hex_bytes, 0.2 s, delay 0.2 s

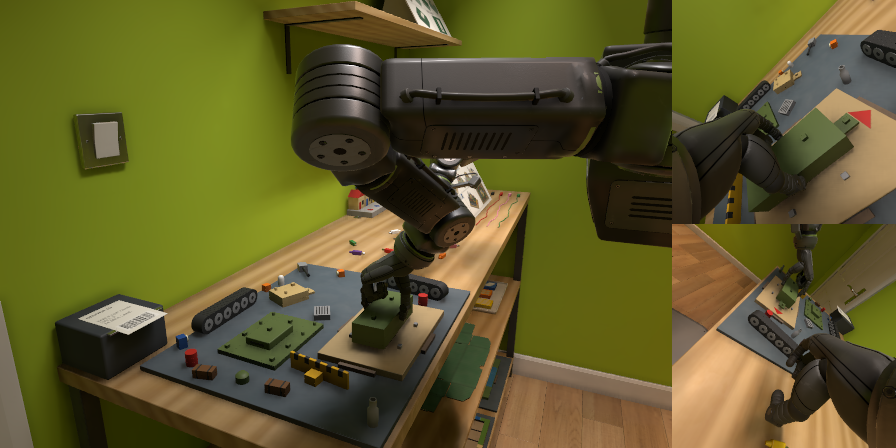R 205 330 1019, 0 100 0, -62 0 -78, 22, tips 13 15 90, 13 64 91, 5 36 62, -8 34 56, -18 33 50. L 74 351 719, 0 100 0, 89 0 -46, 34, tips 13 -7 105, 12 -69 105, 5 -38 53, -8 -35 47, -18 -35 43. Base. Camera 411, 0 27 96, 100 2 0

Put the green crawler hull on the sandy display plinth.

800800800800800800BAB800800800800800800800800800800800800800800800800801818800800800C6D800800800800800800800800800800800800800800800800800800
